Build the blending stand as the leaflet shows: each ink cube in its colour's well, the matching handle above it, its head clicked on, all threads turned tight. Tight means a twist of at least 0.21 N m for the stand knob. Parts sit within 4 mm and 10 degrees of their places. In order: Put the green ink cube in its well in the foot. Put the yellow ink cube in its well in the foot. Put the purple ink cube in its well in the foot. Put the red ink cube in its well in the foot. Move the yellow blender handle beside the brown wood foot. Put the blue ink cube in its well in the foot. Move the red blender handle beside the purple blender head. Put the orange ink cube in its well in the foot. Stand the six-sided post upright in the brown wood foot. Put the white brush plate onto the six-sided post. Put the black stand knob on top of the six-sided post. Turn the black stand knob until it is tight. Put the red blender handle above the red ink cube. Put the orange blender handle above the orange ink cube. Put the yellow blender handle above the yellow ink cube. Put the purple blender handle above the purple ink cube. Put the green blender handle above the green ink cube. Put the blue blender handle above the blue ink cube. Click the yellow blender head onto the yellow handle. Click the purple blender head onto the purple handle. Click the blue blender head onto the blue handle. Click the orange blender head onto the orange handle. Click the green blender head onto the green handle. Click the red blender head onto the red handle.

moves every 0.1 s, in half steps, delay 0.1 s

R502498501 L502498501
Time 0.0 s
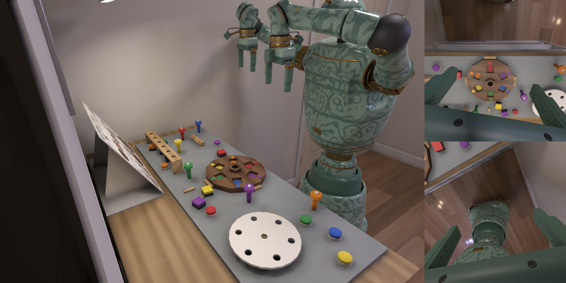C526 R537555538500600500468500595110e551515608 L553559465501600500531500405110e609516420

R502492501 L502492501e508482506
R503480502e507478500 L503480502e518456512
R504470501e510466500 L503468502e522442518
R503472499e508470498 L504470501e516450516
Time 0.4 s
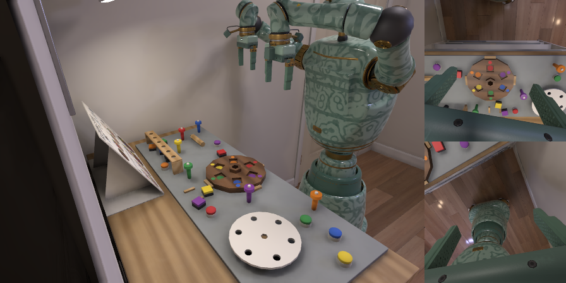C526 R537552539500600500468500595110e552513608 L553556465501600500531500405110e610512421

Re504486498 L500488500e508472510
R496500499 L497500498e504490505
hold
hold
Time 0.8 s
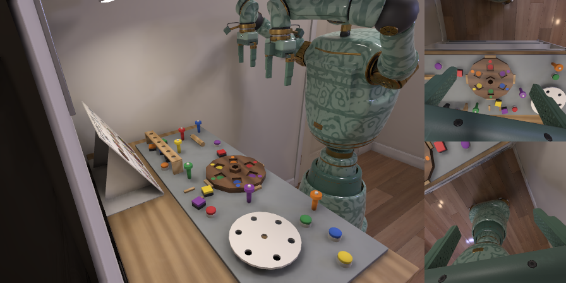C526 R536550538500600500468500595110e553509608 L553554465501600500531499405110e613505424

hold
hold
B501501502
B504502504
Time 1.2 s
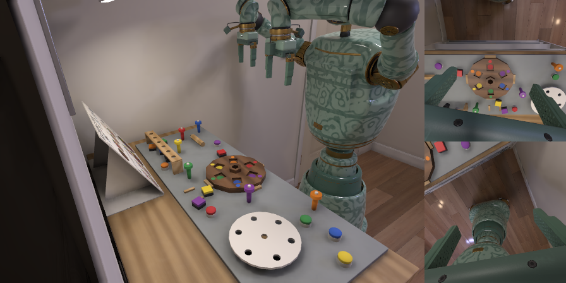C526 R537550538500600500468500595110e553510608 L553553465501600500531499405110e613505424

B506503508
B509504512
B512505515
B514507518
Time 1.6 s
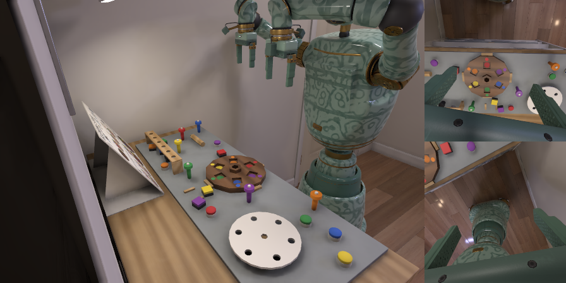C526 R534550533500600500465500594110e550510604 L553553460501600500534499406110e613505421

L498500499 B516508521
B519509524
B521510526
B521511527
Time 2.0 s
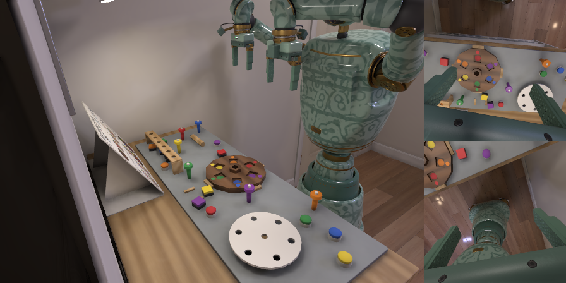C526 R529550519500600500459500591110e540510592 L552553448501600500540500408110e615505413

B522512529
B524512531
B525512532
B525513533
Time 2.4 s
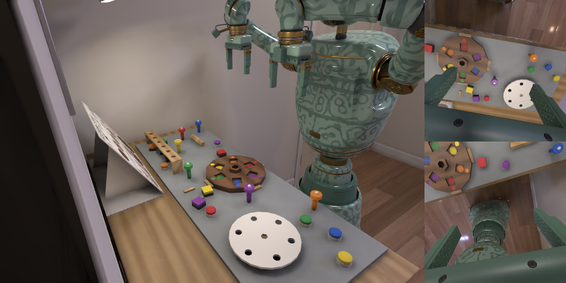C526 R523550500500600500451500587110e528509574 L553553431501600500548500412110e618505403

B525513532
B525513532
R503498499 B524512531
B523512530
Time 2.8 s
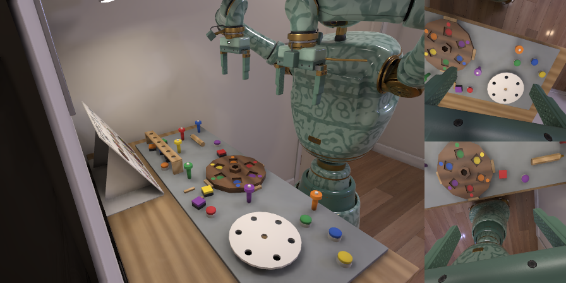C526 R519550479500600500443500582110e517509553 L555554413501600500556500417110e623505391

B522511529
B521510527
B519509524
B517509522
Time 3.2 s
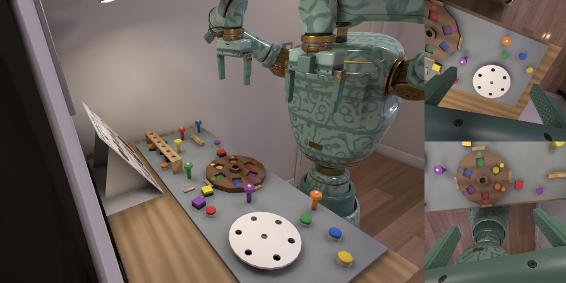C526 R517550460500600500437500577110e508509533 L558554397501600500563500422110e628505381

B515508519
B513506516
B510505513
B507504510
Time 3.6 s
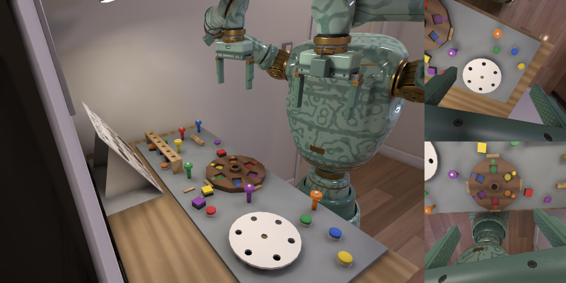C526 R516550448500600500432500574110e504509520 L561554387501600500567500426110e632505375

B504502506
hold
hold
hold
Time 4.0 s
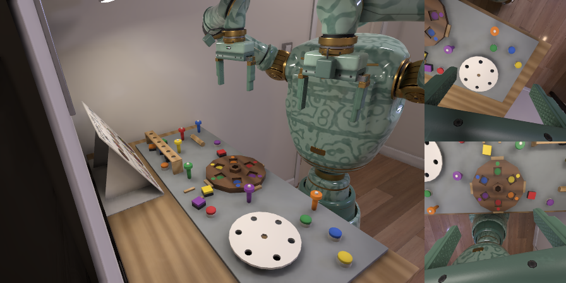C526 R517550445500600500431500573110e502509515 L562554385501600500568500427110e633505373

hold
hold
hold
R503500499498500499500
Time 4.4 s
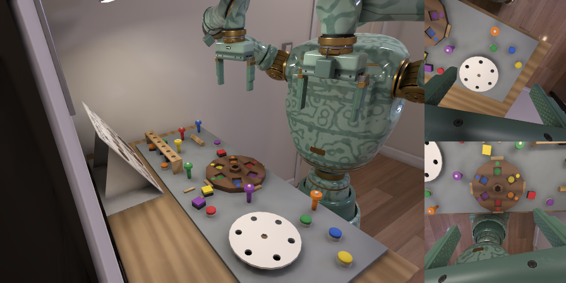C526 R516550445500600500431500573110e502509515 L562554385501600500568500427110e633505373

R508502496496498495500
R515504493495496489500e496506502
R520504489493496485500e495508504
R526504484488496482500e494510505
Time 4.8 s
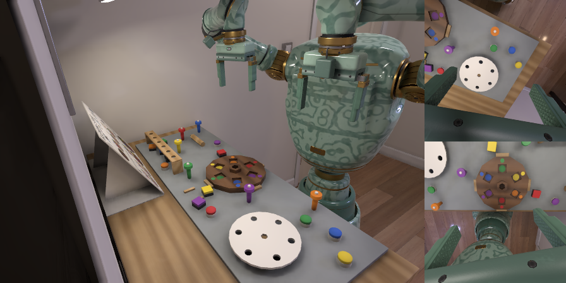C526 R518551444505600497430506571110e502510515 L562554385501600500568500427110e633505373

R531504480484496477500e491516503
R537502477483496471500e489518505
R544496475479496466500e487522508
R549490471477498463500e486526510
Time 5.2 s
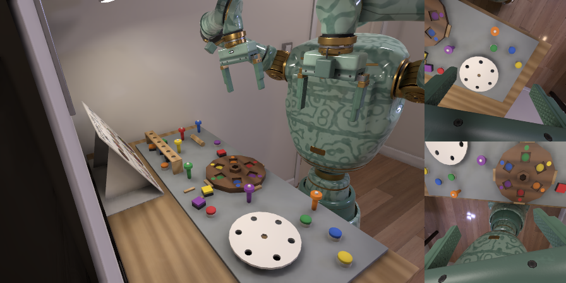C526 R526551439523596487431526568110e500513516 L562553385501600500568500427110e633505373

R553482466476502457500e488524511
R553470461474506450500e487528513
R552458460471512446500e485532514
R546444458470516441500e484536516
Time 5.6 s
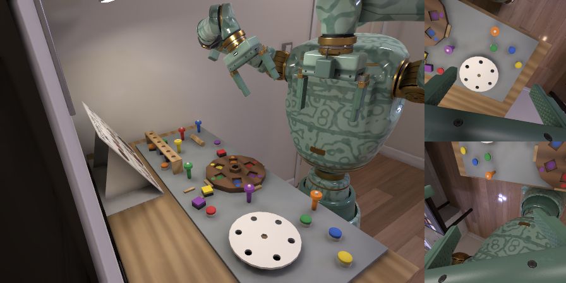C526 R537547432552580470446558561110e497518518 L562554385501600500568500427110e633505373

R537428457471520436500e485538519
R519416458473526430500e485540521
R499408456476534425500e487540523
R473402455480540423500e489540524
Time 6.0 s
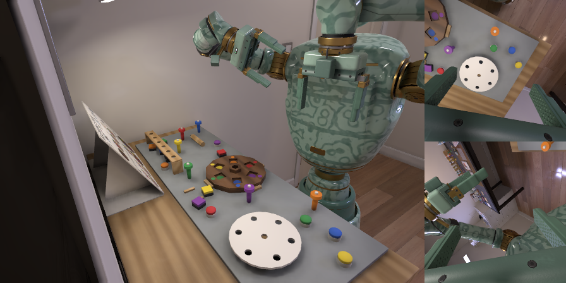C526 R543531423574541447491585552110e494526521 L562553385501600500568500427110e633505373

R445404457483544418500e489542524
R417412462487548416500e491542528
R389430467496552415500e492544529
R364452472502554412500e494544530
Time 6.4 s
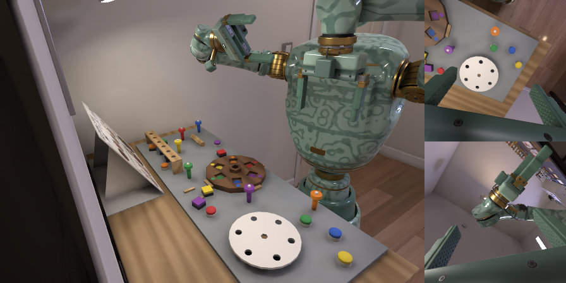C526 R529512414562493422555575536110e492534526 L562553385501600500568500427110e633505373

R345480481508556411500e496540527
R333514492515558411500e498538530
R328548506522558411500e501538537
R334576522526558416500e502536533
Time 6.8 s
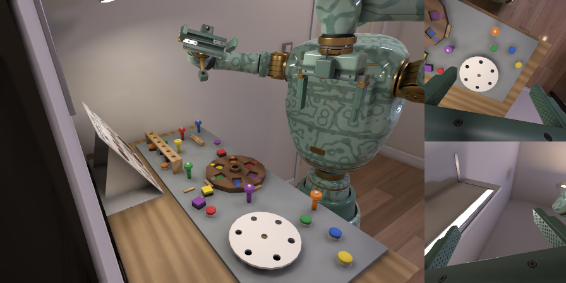C526 R496510410513475404597521508110e492541532 L562554385501600500568500427110e633505373

R349602537533556423500e503534534
R369610553535554432500e505532532
R391616566539550440500e506524531
R415614578542544449500e507520529
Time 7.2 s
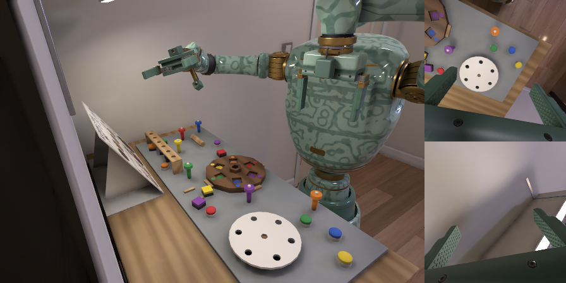C526 R466532419468503405591471469110e492548539 L562554385501600500568500427110e633505373

R436608587545540456500e508514527
R454598595546534461500e507510525
R472588597545526466500e507510525
R485580596545520470500e507510522
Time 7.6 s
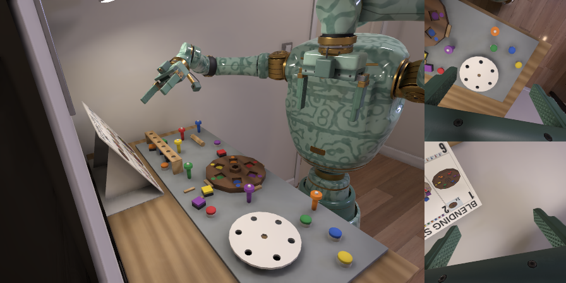C526 R454554437452544424567462436110e494552546 L562554385501600500568500427110e633505373

R495568599545516473500e509506523
R504558597544510475500e508504520
R511548593540506477500e508504520
R515542588538502480500e508506520
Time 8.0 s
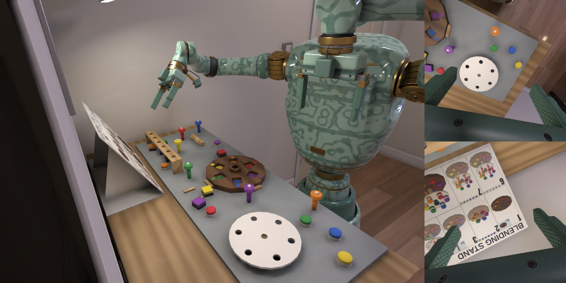C526 R453568457457573447553473420110e496553551 L562553385501600500568500427110e633505373

R517532582536500483500e505504513
R517524575532498485500e505504511
R516516569528496488500e505502511
R515512563527494489500e505500511
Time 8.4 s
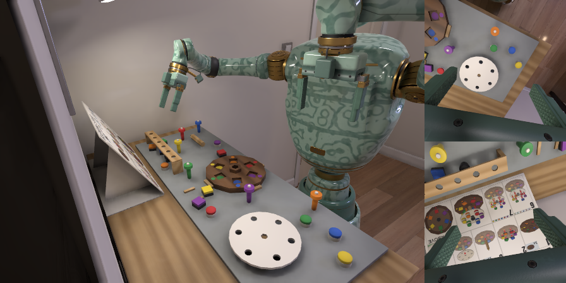C526 R456575474467588466551487415110e497554555 L562553385501600500568500427110e633505373

R511510554523494491500e505500511
R510506546517494492500e504500508
R508504537515496493500e502500504
R507502529512496496500e502500504
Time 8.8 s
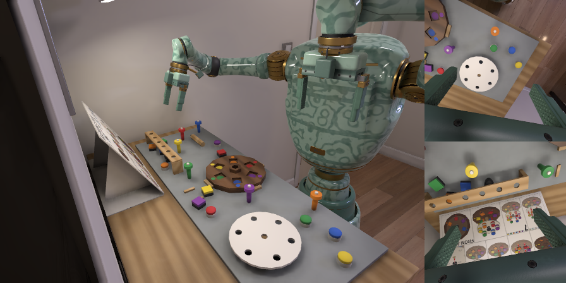C526 R459576484474594478555496416110e499554557 L562553385501600500568500427110e633505373

R505500521509496497500e500500500
R503500514
R503498507503500499500
hold
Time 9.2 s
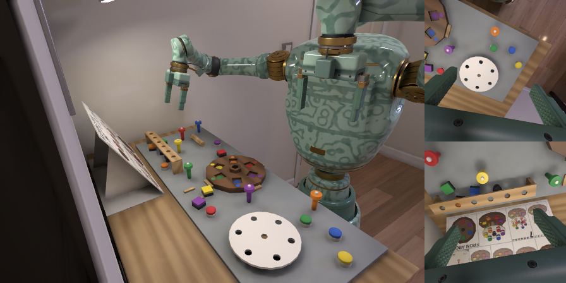C526 R459577488476596483556499417110e499554558 L562554385501600500568500427110e633505373

hold
R500500500
hold
L487498498500510500500
L464498492499526502500
